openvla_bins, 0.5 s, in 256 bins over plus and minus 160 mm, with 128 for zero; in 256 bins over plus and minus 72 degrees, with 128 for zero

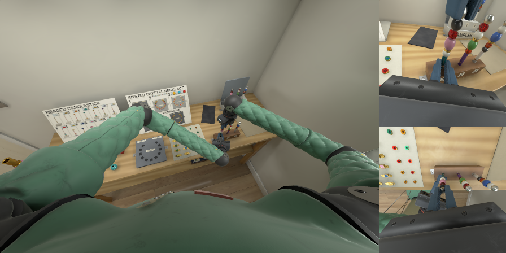R 218 0 813, 0 56 83, 88 -39 26, 13. L 216 63 894, 16 -59 79, 98 14 -10, 10. Base. Camera 847, 0 -56 -83

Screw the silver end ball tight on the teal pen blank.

128 128 128 128 185 212 21 128 128 128 128 128 128 0 128 128 128
